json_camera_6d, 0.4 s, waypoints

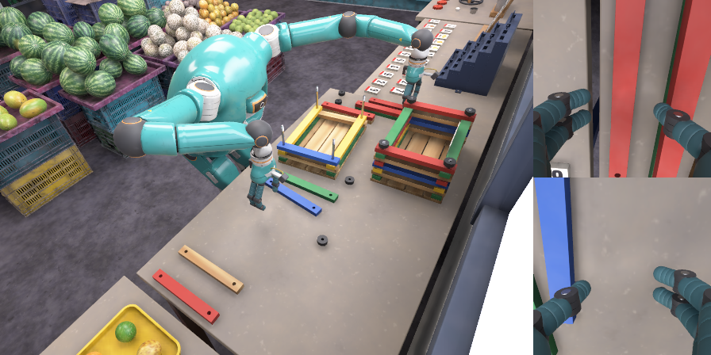R 2 57 998, 10 71 69, -59 60 -54, 62, tips 0 -40 145, 12 39 147, -12 39 147. L 557 -306 1290, 11 71 70, -57 62 -53, 62, tips 0 40 145, 12 -39 146, -12 -39 146. Base. Camera 1585, -10 -71 -69
{"right": {"position": [0.002, 0.057, 0.998], "rotation": [0.802, 0.356, -0.480, -0.590, 0.603, -0.538], "gripper": 0.062, "thumb": [0.000, -0.040, 0.145], "index": [0.012, 0.039, 0.147], "middle": [-0.012, 0.039, 0.147]}, "left": {"position": [0.557, -0.306, 1.290], "rotation": [0.811, 0.342, -0.475, -0.575, 0.620, -0.534], "gripper": 0.062, "thumb": [0.000, 0.040, 0.145], "index": [0.012, -0.039, 0.146], "middle": [-0.012, -0.039, 0.146]}, "base": [0.000, 0.000, 0.000]}

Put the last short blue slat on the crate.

{"right": {"position": [0.061, 0.024, 1.026], "rotation": [0.724, 0.429, -0.541, -0.684, 0.554, -0.475], "gripper": 0.062, "thumb": [0.000, -0.040, 0.145], "index": [0.012, 0.038, 0.147], "middle": [-0.012, 0.039, 0.147]}, "left": {"position": [0.557, -0.306, 1.290], "rotation": [0.811, 0.342, -0.475, -0.575, 0.620, -0.534], "gripper": 0.062, "thumb": [0.000, 0.040, 0.145], "index": [0.012, -0.039, 0.146], "middle": [-0.012, -0.038, 0.146]}, "base": [0.000, 0.000, 0.000]}
